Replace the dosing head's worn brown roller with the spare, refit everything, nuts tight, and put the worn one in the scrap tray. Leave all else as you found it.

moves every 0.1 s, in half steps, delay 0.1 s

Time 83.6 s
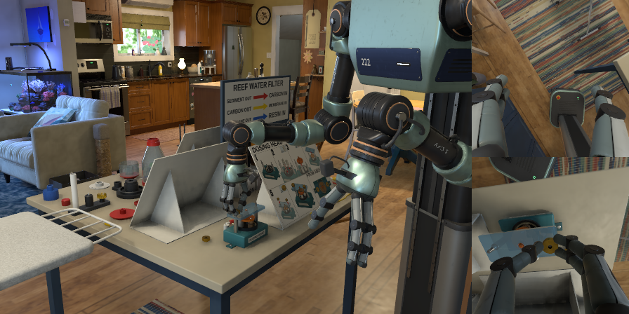C514 R502614549500600500440500420015t500481645i512513646m488513646e575555576 L545577421467594490469500595126t500575645i512426647m488426647e631555451

R496502502500386500500
R495502503500388500500
R495502503500388500500
R496502502500388500500
R496502502500386500500
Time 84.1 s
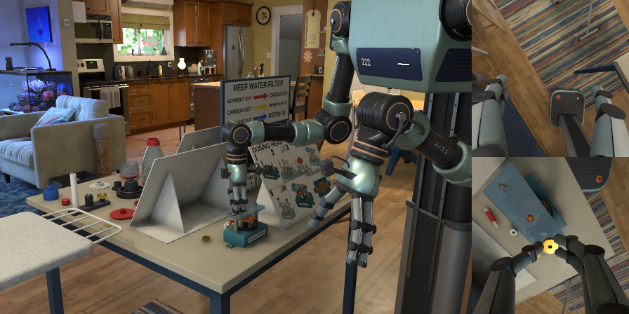C514 R502614549500600500551499414015t500481645i512513646m488514646e575555576 L545577421467594490469500595126t500575645i512426647m488426647e631555451

R496504500500388500500
R496504500500384500500
R496502500500388500500
R496502500498390501500
R496502500498424501500
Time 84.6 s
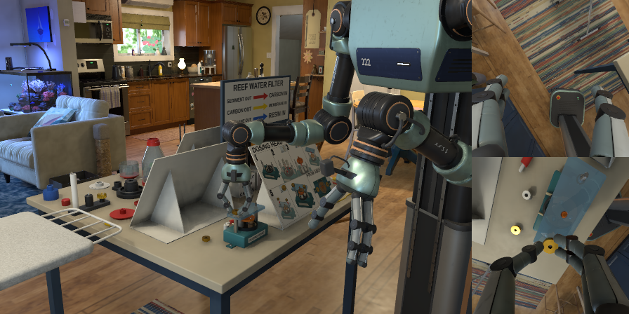C514 R502614549501600500600500491015t500481645i512513646m488514646e575555575 L545577421467594490469500595126t500575645i512426647m488426647e631555451

R496502500500468500500
hold
hold
R497504499500504500500t500511496i500489496m500491497
R497504499500516500500t500505499i500495499m500496499
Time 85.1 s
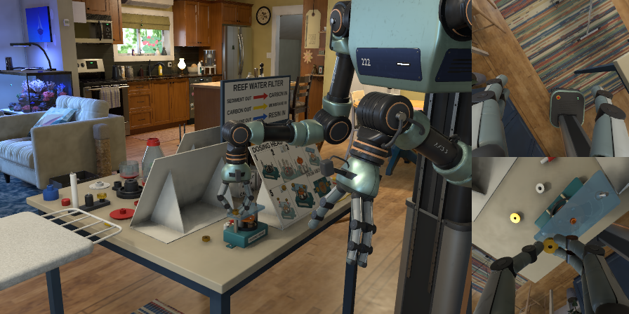C514 R502614549500600500599500514015t500481645i512513646m488514646e575555575 L545577421467594490469500595126t500575645i512426647m488426647e631555451

R496502500498554501500t500499500i500501500m500501500
R496504500498592501500t500498500i500502500m500502500
R496504502500608500500t500497499i500503499m500503499
R498504501500614500500t500496499i500503499m500503499
R498504501499614498500t500496500i500507500m500506500
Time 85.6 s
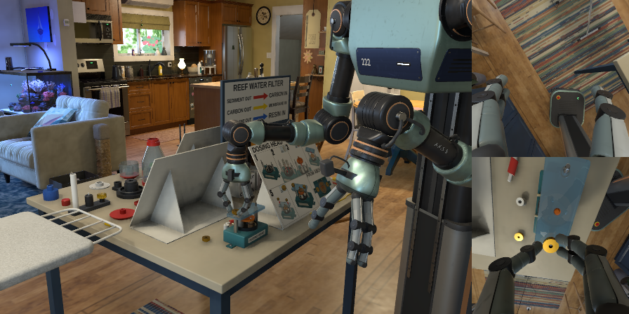C514 R502613549499600500579500439022t500478645i512517646m488517646e575555576 L545577421467594490469500595126t500575645i512426647m488426647e631555451

R498506501499610498500t500499500i500507500
R496506502502612499500i500505500
R496504502500610500500i500502500
R498504501500610500500
R498504501499612498500
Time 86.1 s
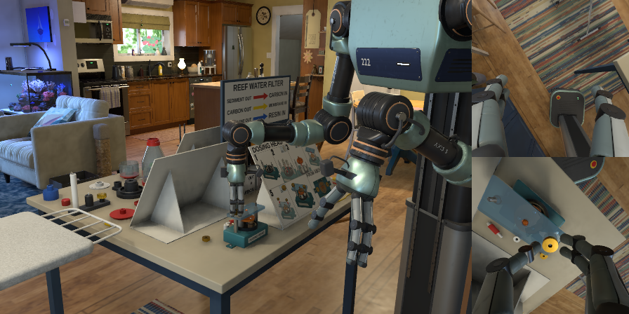C514 R502614549500600500497500400029t500477645i512523646m488522647e575555575 L545577421467594490469500595126t500575645i512426647m488426647e631555451

R498504501499614498500
R496504502500612500500t500500501
R496504502500612500500
R498504501500614500500
R498504501500614500500
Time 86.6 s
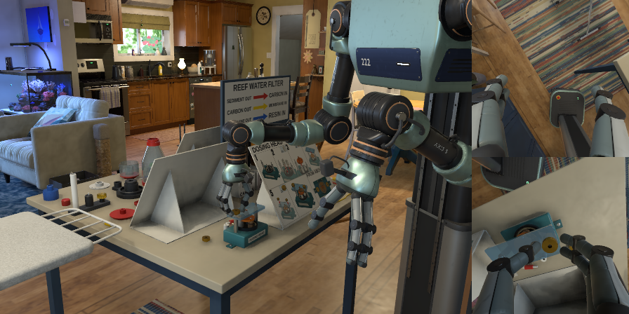C514 R502614549500600500411500455029t500477646i512523647m488523647e575555575 L545577421467594490469500595126t500575645i512426647m488426647e631555451

R496504502500612500500
R496504502500614500500
R496504502499610498500
R498504501499610498500
R496504502500614500500
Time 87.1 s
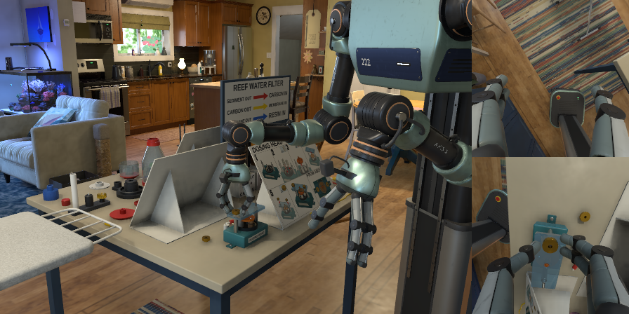C514 R502614549500600500416501555029t500477646i512523647m488523647e575555576 L545577421467594490469500595126t500575645i512426647m488426647e631555451

R498506501500614500500
R498504501500614500500
R496504502500612500500
R496504502502610499500
R496504502502608499500
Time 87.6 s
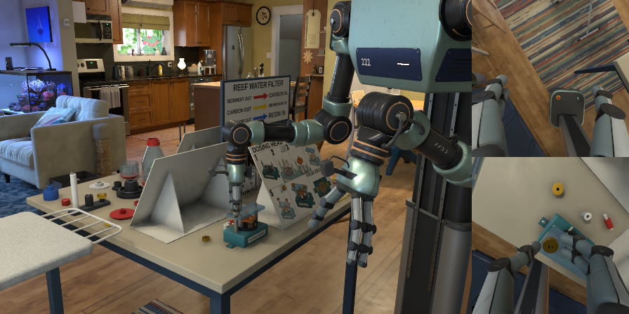C514 R502614549500600500508500600029t500477646i512523647m488523647e575555576 L545577421467594490469500595126t500575645i512426647m488426647e631555451

R496504502500574500500
R498504501500532500500
hold
hold
Rt500504500i500498500m500497500
Rt500506500i500495500m500495500
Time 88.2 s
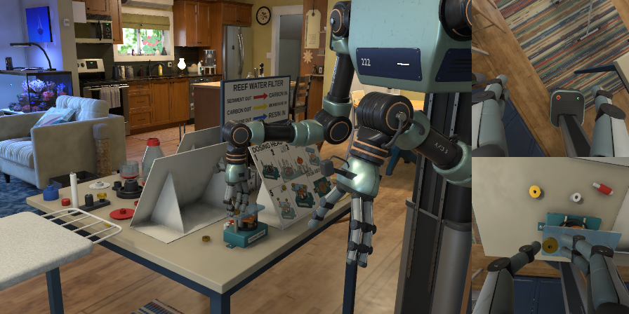C514 R502614549500600500550500587029t500477646i512523647m488523647e575555575 L545577421467594490469500595126t500575645i512426647m488426647e631555451

Rt500506500m500495500
Rt500501499i500495500m500495500
Rt500500499i500495500m500495500
Ri500495500m500495500
Ri500495500m500494500
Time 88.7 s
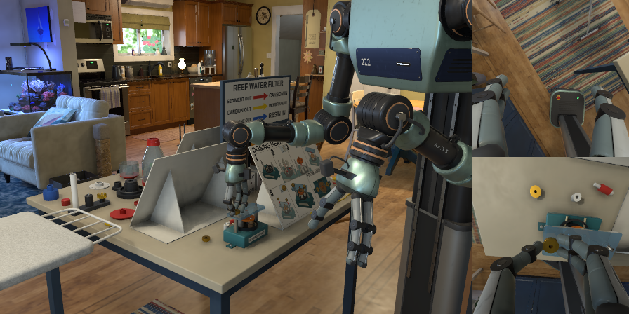C514 R502614549500600500550500587020t500480646i512517647m488517647e575555575 L545577421467594490469500595126t500575645i512426647m488426647e631555451

Rt500502500i500499500m500499500
Rt500508497i500496498m500495498
Rt500514495i500492497m500492496
R496504500500496500500t500517493i500490495m500489495
R496504502500462500500t500515494i500490496
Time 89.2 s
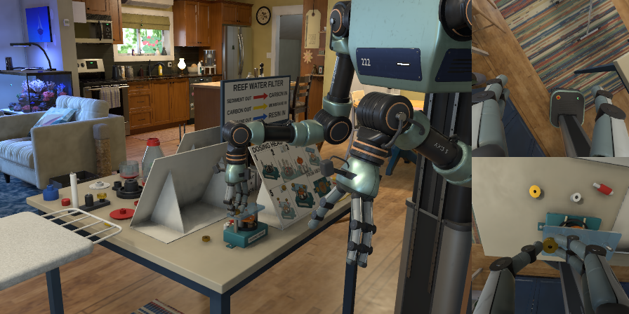C514 R502614549500600500550500587016t500481645i512514646m488514647e575555575 L545577421467594490469500595126t500575645i512426647m488426647e631555451

R496504502497416499500t500515494i500490496m500488495
R496502502497394499500
R496502502500388500500
R498504501500388500500
R498504501500388500500
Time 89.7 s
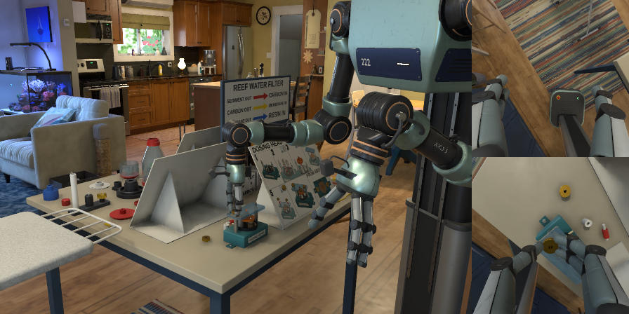C514 R502614549500600500469500595015t500482645i512514646m488514646e575555575 L545577421467594490469500595126t500575645i512426647m488426647e631555451

R496502502500386500500
R496502502500384500500
R496504502498388501500
R496504502497386499500
R496502502499388498500
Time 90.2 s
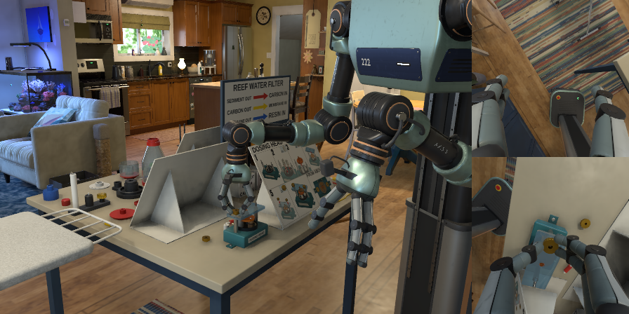C514 R502614549500600500402500518015t500482645i512514646m488514646e575555575 L545577421467594490469500595126t500575645i512426647m488426647e631555451

R496502502500388500500
R496502502500386500500
R496502502500386500500
R496504502500388500500
R496504502500386500500
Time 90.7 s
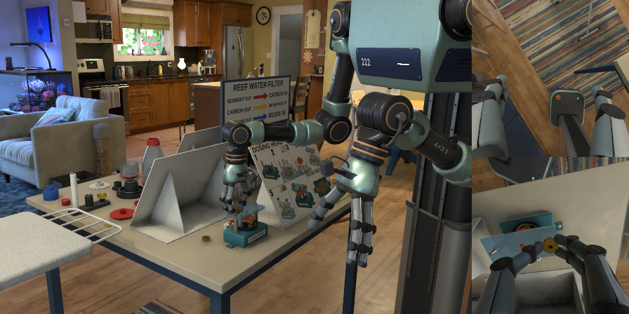C514 R502614549500600500445500417015t500482645i512514646m488514646e575555576 L545577421467594490469500595126t500575645i512426647m488426647e631555451

R496502502500386500500
R496502502500386500500
R496504502500388500500
R496502502500388500500
R496502502500386500500
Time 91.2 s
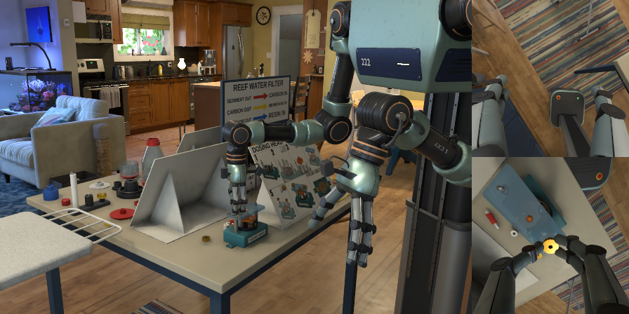C514 R502614549500600500536500407015t500482645i512514646m488514646e575555576 L545577421467594490469500595126t500575645i512426647m488426647e631555451

R496504502500384500500
R496502502500386500500
R496502502500388500500
R496502502500388500500
R496502502500414500500
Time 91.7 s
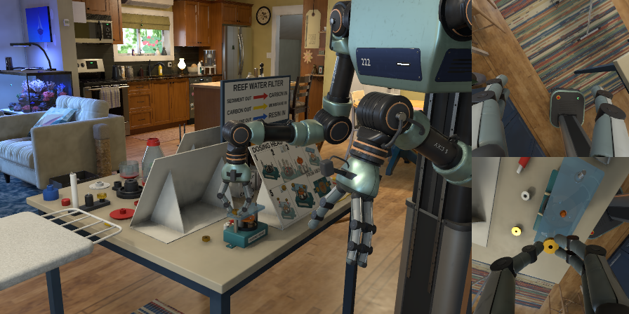C514 R502614549500600500599500487015t500482645i512514646m488514646e575555576 L545577421467594490469500595126t500575645i512426647m488426647e631555451

R498502501500462500500
hold
hold
R496504502500504500500t500510496i500493498m500492497
R496504502500514500500t500503499i500498499m500498499
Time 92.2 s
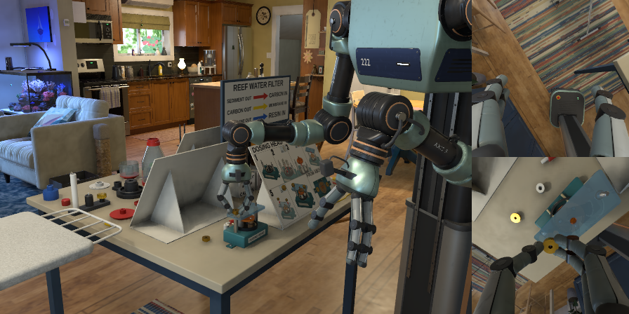C514 R502614549500600500599500515015t500482645i512514646m488514646e575555576 L545577421467594490469500595126t500575645i512426647m488426647e631555451

R498502501500552500500t500499500i500501500m500501500
R496502502499592498500t500498500i500502500m500502500
R496504502499610498500t500497500i500503500m500503500
R496504502500610500500t500496500i500504500m500504500
R497504499500610500500t500497500i500504500
